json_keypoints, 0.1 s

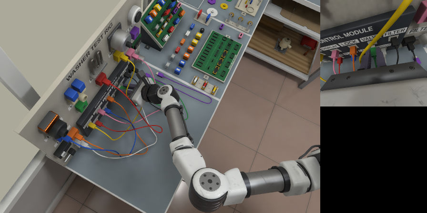R 915 162 139, 79 22 -57, 27 -96 0, 16. Camera 544 465 1095, 21 -34 -92, -72 -69 9
{"arm": {"points": [820.1, 135.7, 208.3, 909.9, 179.4, 139.4, 919.5, 145.0, 139.4]}}

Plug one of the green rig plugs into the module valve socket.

{"arm": {"points": [829.1, 139.4, 209.4, 921.0, 175.6, 140.5, 926.4, 156.3, 140.5]}}
